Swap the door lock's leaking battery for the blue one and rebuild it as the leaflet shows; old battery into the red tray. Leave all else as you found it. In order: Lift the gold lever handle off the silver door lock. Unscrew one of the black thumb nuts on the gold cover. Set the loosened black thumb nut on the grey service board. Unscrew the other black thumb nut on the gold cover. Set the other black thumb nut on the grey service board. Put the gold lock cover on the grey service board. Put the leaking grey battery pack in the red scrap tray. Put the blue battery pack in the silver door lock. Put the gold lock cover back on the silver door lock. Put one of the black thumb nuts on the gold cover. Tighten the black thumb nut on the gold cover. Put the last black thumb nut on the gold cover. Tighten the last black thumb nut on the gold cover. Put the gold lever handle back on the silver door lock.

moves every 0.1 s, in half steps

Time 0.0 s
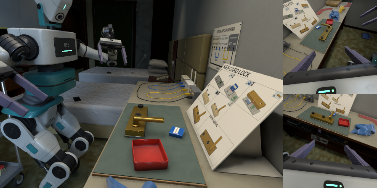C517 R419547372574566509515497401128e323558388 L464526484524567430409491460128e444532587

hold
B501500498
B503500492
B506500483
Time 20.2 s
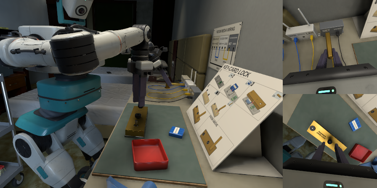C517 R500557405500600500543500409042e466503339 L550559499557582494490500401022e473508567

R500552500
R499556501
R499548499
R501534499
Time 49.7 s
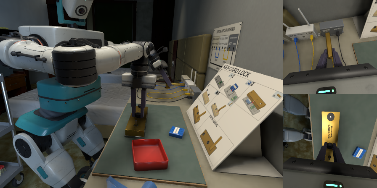C517 R500570405500600500599500488025e465509339 L550559499557582494490500401022e473508567

R499500499501398501500
R499500499499396501500
R499500499499396501500
R500500500499398501500
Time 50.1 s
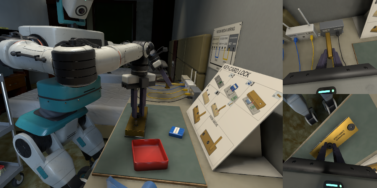C517 R500570405500600500578500562025e465509339 L550559499557582494490500401022e473508567

R500500500500398500500
R500500500501398501500
R500500500499398501500
R500498500500398500500
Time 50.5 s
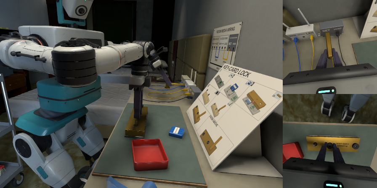C517 R500570405500600500512500599024e465509339 L550559499557582494490500401022e473508567

R500496500500398500500
R500496500500398500500
R500494500500404500500
R500496500500442500500
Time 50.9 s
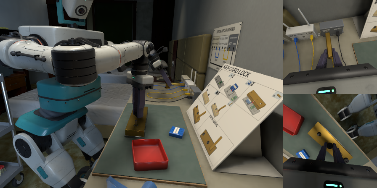C517 R500569405500600500443500582024e465509339 L550559499557582494490500401022e473508567

R500498500500480500500
R500500500
hold
R500498500500502500500
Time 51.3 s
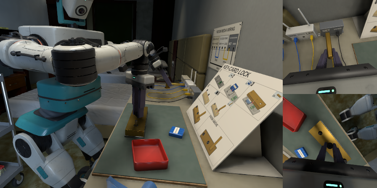C517 R500569405500600500440500580024e465509339 L550559499557582494490500401022e473508567

R500488500500510500500
R503476500500520500500
R514476498500528500500
R530484495500534500500
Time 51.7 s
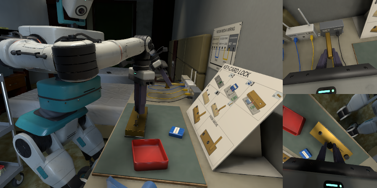C517 R502565404500600500455500589024e466507339 L550559499557582494490500401022e473508567

R542494492500536500500
R549500491500536500500
R552504489499536499500
R552506489499536499500
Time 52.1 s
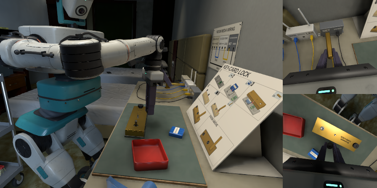C517 R513565402499600499482500598024e468506343 L550559499557582494490500400022e473508567

R544512493500538497500
R534522493501538499500
R520534495500536500500
R510542499499536499500
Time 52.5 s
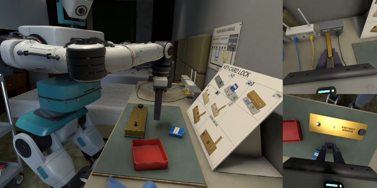C517 R520571401499600500511500599024e470508346 L550559499557582494490500401022e473508567

R503542500499536499500
R500536500501536499500
R501526499501536499500
R500516500500534500500
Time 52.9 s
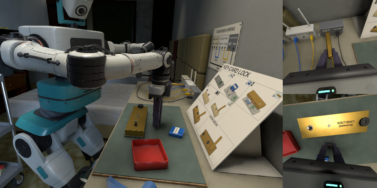C517 R520578401500600500538500593024e469512346 L550559499557582494490500401022e473508567

R500510500500528500500
R500506500500520500500
R499504499500510500500
hold
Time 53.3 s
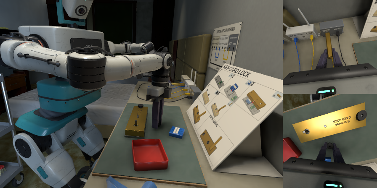C517 R520579401500600500549500587024e469513346 L550559499557582494490500401022e473508567

hold
hold
R500500500500500500512
hold
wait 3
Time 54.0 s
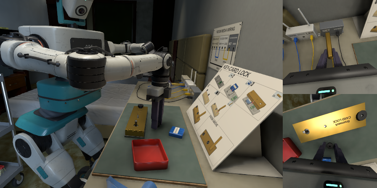C517 R520579401500600500549500587036e469513346 L550559499557582494490500401022e473508567

hold
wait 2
R500476500500508500500
R500448500500516500500
R500434503500520500500
